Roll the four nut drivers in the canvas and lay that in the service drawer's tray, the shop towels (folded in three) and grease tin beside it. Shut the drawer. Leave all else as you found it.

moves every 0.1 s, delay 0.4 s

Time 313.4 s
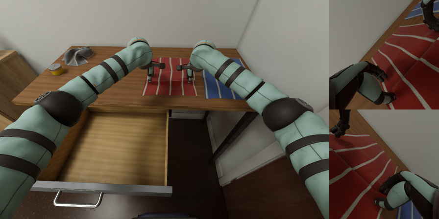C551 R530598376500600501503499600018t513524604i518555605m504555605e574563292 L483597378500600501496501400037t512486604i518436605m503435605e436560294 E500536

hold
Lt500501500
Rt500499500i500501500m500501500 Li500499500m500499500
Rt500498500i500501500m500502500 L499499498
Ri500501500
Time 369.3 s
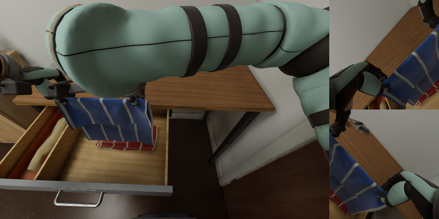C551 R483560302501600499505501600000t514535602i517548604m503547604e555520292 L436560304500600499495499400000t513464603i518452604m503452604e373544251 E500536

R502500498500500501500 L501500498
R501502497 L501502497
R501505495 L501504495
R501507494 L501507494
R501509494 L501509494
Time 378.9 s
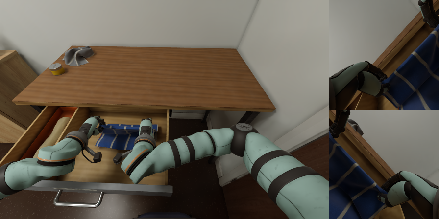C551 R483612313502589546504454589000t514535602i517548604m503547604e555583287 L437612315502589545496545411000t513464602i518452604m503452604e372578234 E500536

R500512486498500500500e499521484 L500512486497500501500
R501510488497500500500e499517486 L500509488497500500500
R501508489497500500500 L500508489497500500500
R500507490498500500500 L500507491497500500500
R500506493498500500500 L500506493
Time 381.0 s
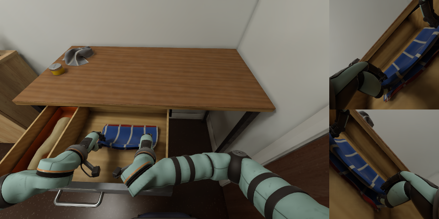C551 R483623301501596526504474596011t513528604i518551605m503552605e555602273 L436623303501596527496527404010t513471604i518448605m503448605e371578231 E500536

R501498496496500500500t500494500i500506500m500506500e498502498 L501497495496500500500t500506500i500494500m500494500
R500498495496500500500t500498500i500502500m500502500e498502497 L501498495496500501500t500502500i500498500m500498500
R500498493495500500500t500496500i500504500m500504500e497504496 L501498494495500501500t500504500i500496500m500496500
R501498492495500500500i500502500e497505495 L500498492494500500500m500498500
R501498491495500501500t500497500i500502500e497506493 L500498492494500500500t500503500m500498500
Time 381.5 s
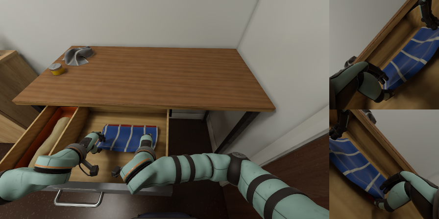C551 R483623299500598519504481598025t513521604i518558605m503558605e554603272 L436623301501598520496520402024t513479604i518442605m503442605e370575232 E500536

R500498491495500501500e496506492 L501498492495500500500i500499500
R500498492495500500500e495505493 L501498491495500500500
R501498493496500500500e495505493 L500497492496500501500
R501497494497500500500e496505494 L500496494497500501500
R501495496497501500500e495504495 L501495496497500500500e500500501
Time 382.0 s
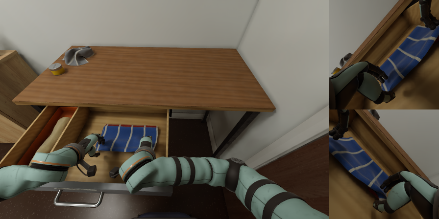C551 R483623295500600510504490599033t512517604i518562605m503562605e553606268 L436623297500600510496510401032t512483604i518438605m503438605e370572233 E500536

R501490501496500500500 L501490502496500500500e501498506
R501485507495500500500 L501485508495500500500
R501481513495500500500 L501481514495500500500
R501477517497500500500 L502477517496500500500
R501474519e478500493 L502473520
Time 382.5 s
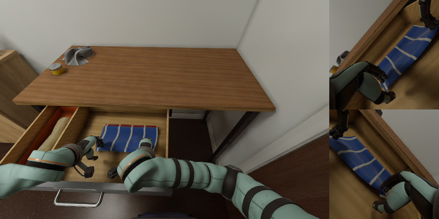C551 R483621293500600502504498600033t512516604i518562605m503562605e550609265 L436621295500600502496502400033t512484604i518438605m503438605e369570235 E500536

R502472521i500501500m500501500e475499491 L502472522i500499500m500499500
R503470524e479491502 L502470525501500500500
R502467527503500500500t500499500e486483514 L502467527502500500500t500501500
R502468527e492480520 L502469527502500500500
R502471524503500500500e498478524 L502472524502500500500
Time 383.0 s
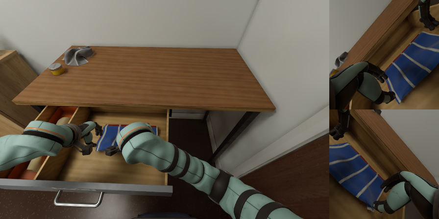C551 R483609303499600496504504600034t512516604i518562605m503562605e539608261 L436609305500600497496497400033t512484604i518438605m503438605e371564244 E500536

R502478517e504481522 L502478518502500500500
R502485511e507485518 L502485512
R502491505e506491512 L501491505
hold
hold
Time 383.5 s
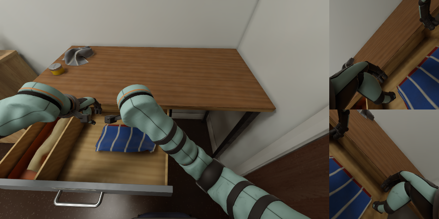C551 R484594316500600499504501600035t512516604i518563605m503563605e534599269 L437594319500600499495499400035t512484604i518437605m503437605e375560254 E500536

hold
hold
hold
hold
hold
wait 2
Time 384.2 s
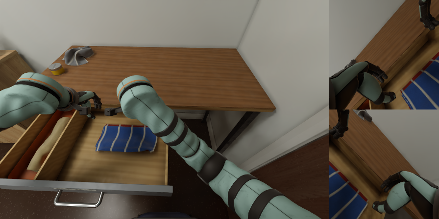C551 R484592318500600500504501600035t512516604i518563605m503563605e535597272 L437592320500600500495500400035t512484604i518437605m503437605e375560255 E500536

R504496502 L504496503
R508493507e513491513 L509494507
R514490513e525484522 L515491513
R520488519e534478528 L519488519500499500500
R526485525500499500500e542470531 L524485524
R530482529e544466528 L528483527501499500500
R532480531500499501500e535471519 L531480530501499500500
R533479533500499501500 L533479532501499500500
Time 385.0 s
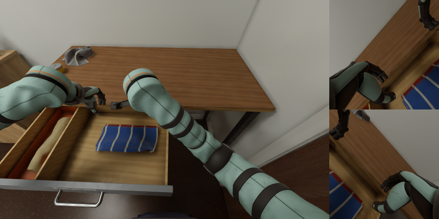C551 R489589324500600500504500600035t512516604i518563605m503563605e544591280 L443589326500600499496499400035t512484604i518437605m503437605e381561263 E500536

R534479534 L533479532501499500500
R534479534501499500500 L533480532501499500500
R532480532501498500500 L531481531501499500500
R530482530 L529482529501499500500
R526484526 L525484525
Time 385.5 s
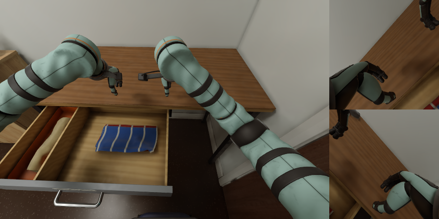C551 R506580343500600499503501600035t512516604i518563605m503563605e560577289 L459580343500600499498499400035t512484604i518437605m503437605e399559282 E500536

R521486521 L521486520502499500500
R515490514501499500500 L515489514
R510493508 L509493509
R504496503 L504496503
hold
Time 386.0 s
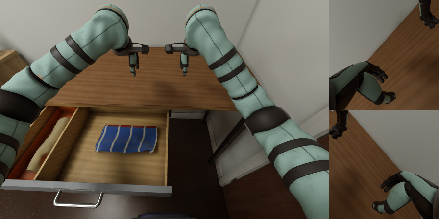C551 R521571359499600499501501600035t512516604i518563605m503563605e566567292 L473571359499600499500499400035t512484604i518437605m503437605e418553292 E500536

hold
hold
hold
hold
hold
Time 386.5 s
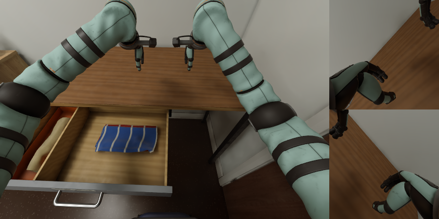C551 R524570361500600500500500600035t512516604i518563605m503563605e567566292 L476570361499600500500500400035t512484604i518437605m503437605e422551293 E500536

L499498499
R499498498
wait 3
Re505495501
Re515484502
Re520476501
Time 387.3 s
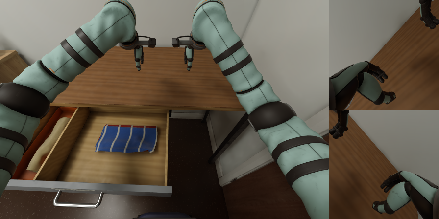C551 R523570361500600500500500600035t512516604i518563605m503563605e567566292 L476570361499600500500500400035t512484604i518437605m503437605e422552293 E500536

R501498498e519473500
Re517472500
Re515471499
Re509479499
hold
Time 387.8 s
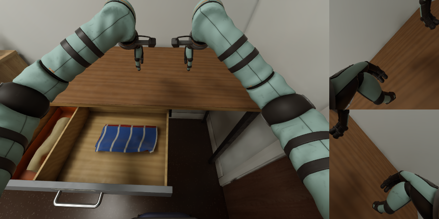C551 R523570361500600500500500600035t512516604i518563605m503563605e575557293 L476570361499600500500500400035t512484604i518437605m503437605e422552293 E500536

hold
hold
B500501500
B499505499
B497510497
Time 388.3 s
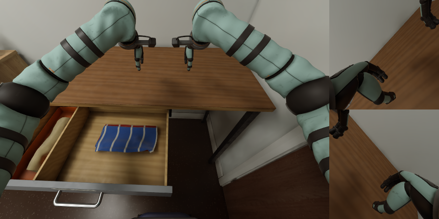C551 R523570361500600500500500600035t512516604i518563605m503563605e579548292 L476570361499600500500500400035t512484604i518437605m503437605e422551293 E500536

R498498498 B496516496
B495522495
B494528493
B493533492
B491538491
B490543490
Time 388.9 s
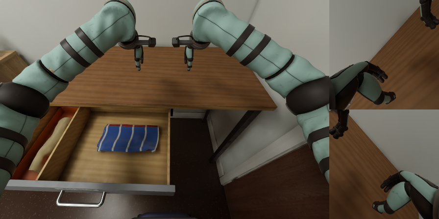C551 R523570361499600500500500600035t512516604i518563605m503563605e579548292 L475569361499600500500500400035t512484604i518437605m503437605e421551293 E500536

B490548489
B489552488
B487555486
B487559486
B487562485
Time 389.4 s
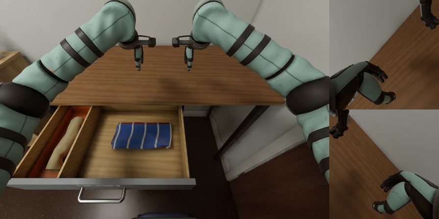C551 R523570361499600500500500600035t512516604i518563605m503563605e579548292 L476569361499600500500500400035t512484604i518437605m503437605e421551293 E500536

B486565484
B485567484
B485569484
B485570483
B484571483
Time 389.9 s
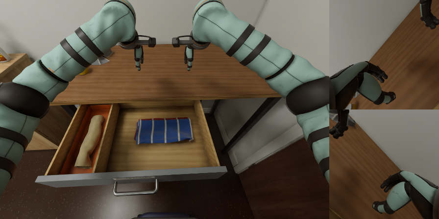C551 R523570361499600500500500600035t512516604i518563605m503563605e576548291 L476569361499600500500500400035t512484604i518437605m503437605e418551293 E500536

B484571483
B485570483
B485570483
B485569484
B485567484
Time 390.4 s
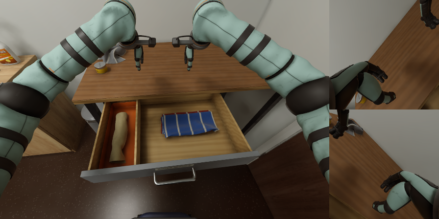C551 R523570361499600500500500600035t512516604i518563605m503563605e576548291 L476570361499600500500500400035t512484604i518437605m503437605e418551293 E500536

B486565484
B486563485
B487559486
B488556487
B489552488
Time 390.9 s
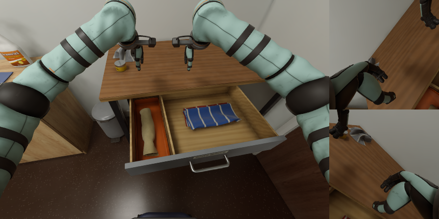C551 R523570361500600500500500600035t512516604i518563605m503563605e580548293 L476570361499600500500500400035t512484604i518437605m503437605e422551293 E500536

B489548488
B490543489
B491539491
B493534492
B494528493
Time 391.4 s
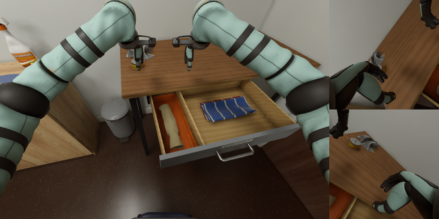C551 R524570361500600500500500600035t512516604i518563605m503563605e578548291 L476570361499600500500500400035t512484604i518437605m503437605e420551293 E500536

B495522495
B496517496
B497511497
B499505499
hold
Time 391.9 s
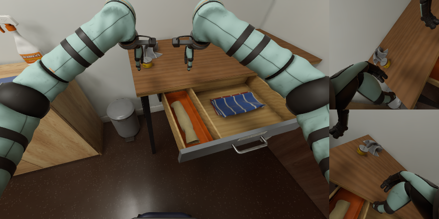C551 R524570361500600500500500600035t512516604i518563605m503563605e579548292 L476570361500600500500500400035t512484604i518437605m503437605e422551293 E500536

hold
hold
hold
hold
hold
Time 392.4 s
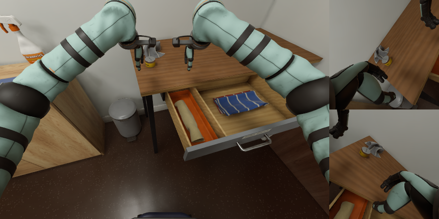C551 R523570361500600500500500600035t512516604i518563605m503563605e580548292 L476570361499600500500500400035t512484604i518437605m503437605e422551293 E500536

hold
hold
B503503500
B511511499
B521521497
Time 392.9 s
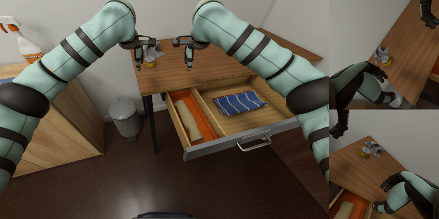C551 R523570361500600500500500600035t512516604i518563605m503563605e579548292 L476570361499600500500500400035t512484604i518437605m503437605e422551293 E500536

B530529496
B537535495
B542540494
B543542494
B542540495
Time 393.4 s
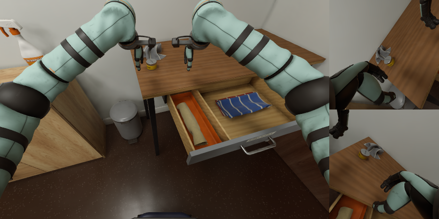C551 R523570362499600500500500600035t512516604i518563605m503563605e578548294 L475569362499600500500500400035t512484604i518437605m503437605e421552294 E500536

B538537495
B532532496
B524524497
B515514498
B508506498
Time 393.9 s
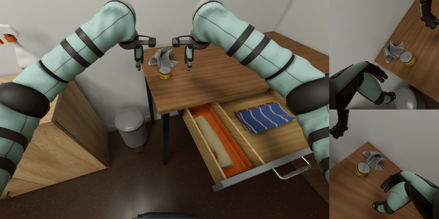C551 R524570361500600500500500600035t512516604i518563605m503563605e580547292 L476570361500600500500500400035t512484604i518437605m503437605e422551292 E500536

B510504497
B519508493
B531513488
B541517485
B547520483
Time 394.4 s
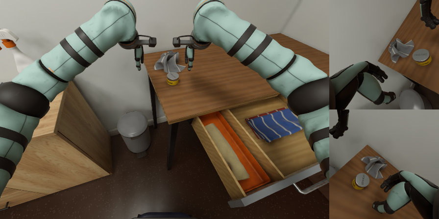C551 R524569361499600500500500600035t512516604i518563605m503563605e580548293 L476569361499600501500501400035t512484604i518437605m503437605e421551294 E500536

B549520482
B547519482
B541517485
B533514488
B522509492
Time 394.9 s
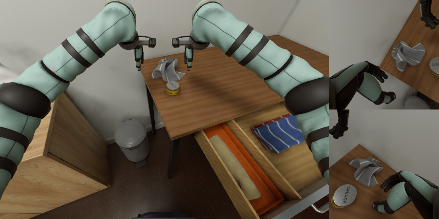C551 R524570361500600499500501600035t512516604i518563605m503563605e580548292 L476570361500600500500500400035t512484604i518437605m503437605e422551292 E500536

hold
hold
hold
hold
hold
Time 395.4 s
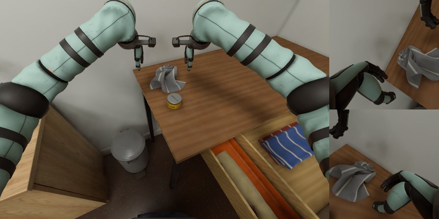C551 R524570360500600499500501600035t512516604i518563605m503563605e581547290 L476570360500600500500500400035t512484604i518437605m503437605e422551291 E500536

hold
hold
hold
hold
hold
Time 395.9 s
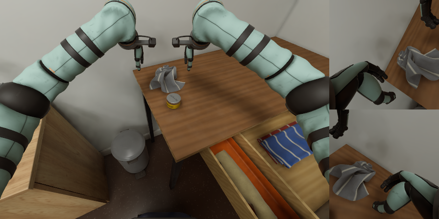C551 R523570361500600500500500600035t512516604i518563605m503563605e579548292 L476570361499600500500500400035t512484604i518437605m503437605e422551293 E500536

R499503501500497500500
R498507504500494500500i500499500m500499500
R497512506501491500500t500501500
R497517508501488500500
R496521510501485500500t501504500i500498500m500499500
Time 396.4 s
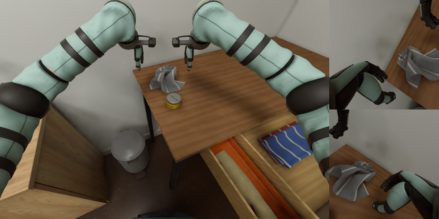C551 R523570361500600500498500600035t512516604i518563605m503563605e579548292 L476570361499600500500500400035t512484604i518437605m503437605e422551293 E500536

R495523512501483500500t500501500m500499500
R495522511501484500500t500503500i500498500m500498500
R495520509501486500500t500506499i500495499m500497499
R497514507501490500500t500500501i499500500m500499500
R498509504500493501500t500499500i500501500
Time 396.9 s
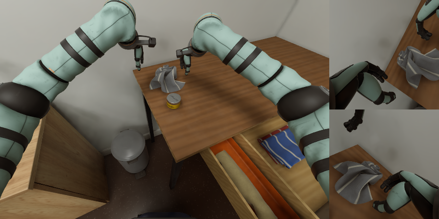C551 R521581367500600501474499596031t513518604i518561605m503562605e578555292 L476570361499600500500500400035t512484604i518437605m503437605e422551293 E500536

R499503501500496501500
hold
Rt500499500
hold
hold
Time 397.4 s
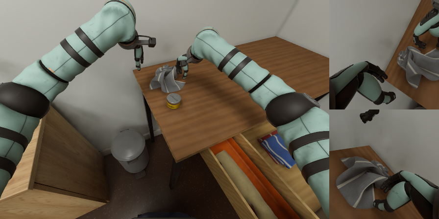C551 R519589371499600501457499590029t513519604i518560605m503560605e575559292 L476570361499600500500500400035t512484604i518437605m503437605e422551293 E500536

hold
R500499499
R500500499
R500500498
R500501498
R500501498
R500502498
R500502498
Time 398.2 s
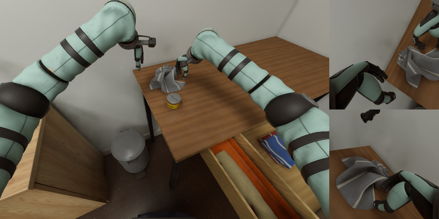C551 R519589371499600501457499590030t513518604i518560605m503560605e575560292 L476570361499600500500500400035t512484604i518437605m503437605e422551293 E500536

R500502499
R500503499
R500504498
R500503498
R500503499
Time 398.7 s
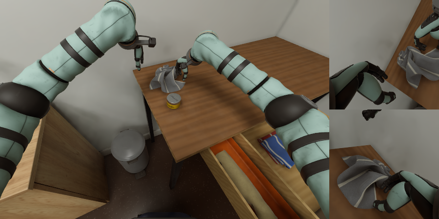C551 R519591371499600501457499590030t513518604i518560605m503560605e575561292 L476570361499600500500500400035t512484604i518437605m503437605e422551293 E500536

R501503499
R501503498
R500504498
R500504498
R500503499
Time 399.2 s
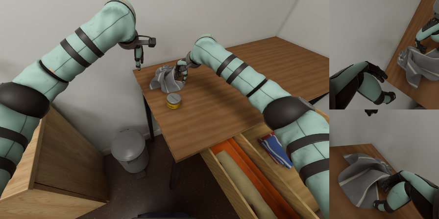C551 R519594371499600501457499590030t513518604i518560605m503560605e575562292 L476570361499600500500500400035t512484604i518437605m503437605e422551293 E500536

R500503499
R500503498
R500503498
R501502499
R500502499
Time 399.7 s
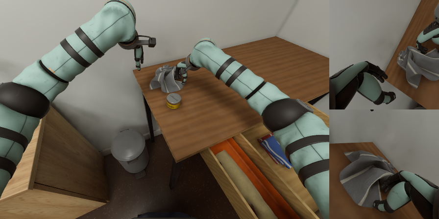C551 R519597371499600501457499590030t513518604i518560605m503560605e575564292 L476570361499600500500500400035t512484604i518437605m503437605e422551293 E500536

R500501498
R500501498
hold
R500500498
hold
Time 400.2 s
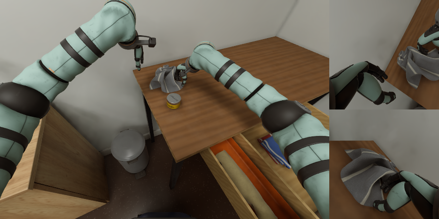C551 R519599371499600501457499590030t513518604i518560605m503560605e575565291 L476570361499600500500500400035t512484604i518437605m503437605e422551293 E500536

hold
R500499499
R500500499
R500501499
R500502499
Rt500501500i500499500m500499500
Rt501505500i500497500m500498500
Rt501510498i500494499m500497499
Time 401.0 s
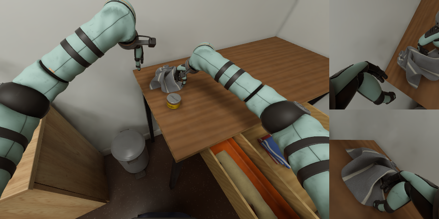C551 R519600371499600501457499590030t512518604i518560605m503560605e574565291 L476570361499600500500500400035t512484604i518437605m503437605e422551293 E500536

Rt501514497i500492498m500495499
Rt501513497i500493498
R500502498i500495499m500496499
Rt500502500
Rt500498501i500500501m500499500
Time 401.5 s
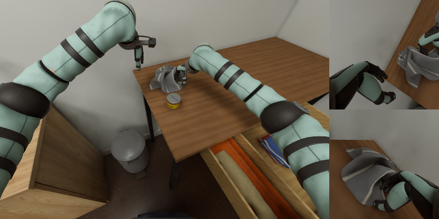C551 R519600372499600501457499590022t513523604i518557605m503558605e574565292 L476570362499600500500500400035t512484604i518437605m503437605e422552293 E500536

Rt500496502i500502501
R501502498t499495502m500500501
Rt499495502i500503501
hold
Rt499495502
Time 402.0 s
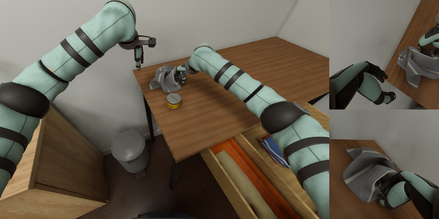C551 R519600371499600501457498590009t513531602i518551604m503554604e575566291 L476570361499600500500500400035t512484604i518437605m503437605e422552293 E500536

Rt499494501i500503501
Rt499494502m500501501
Rt499493502
R500502499t500496502i500502502m500499501
Rt500499501i500501501m500499500
Rt500504499i500497499m500497499
Rt501507498i500495499m500496499
Ri500496499
Rt501507498i500496499m501497499
Rt500506498i500497499
R501501498i500497499m500498499
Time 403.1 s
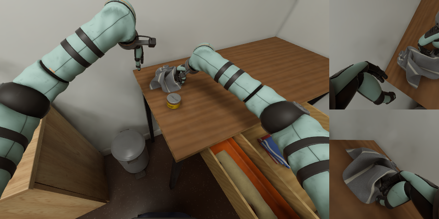C551 R519600372499600501457499590006t513532603i518550604m503551605e574566292 L476570362499600500500500400035t512484604i518437605m503437605e422552293 E500536

Rt500505498
Ri500496499
R501502498
hold
Rt500505498m500498499
hold
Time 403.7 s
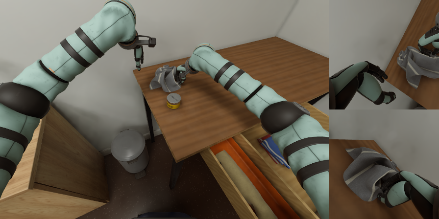C551 R519600371499600501457498590000t514536602i518548604m503549604e574566291 L476569361499600500500500400035t512484604i518437605m503437605e422551293 E500536

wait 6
L505507502
L510516505
L515525509t501496500i500503500m500502500
L518530511501501499500t500498500i500501500
L517527509t501496500i500503500
L512521506t500501500i500499500
L507510503501500500500t500501500i500499500
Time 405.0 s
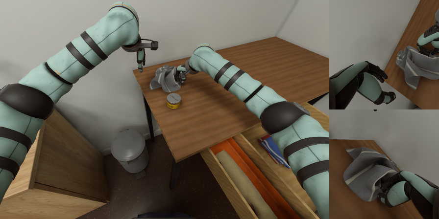C551 R519600372499600501457498590000t514536602i518548604m503549604e575566291 L479575363499600500500500400035t512484604i518437605m503437605e426555294 E500536

L502502500i500499500
hold
hold
L500500499
L500503499m500499500
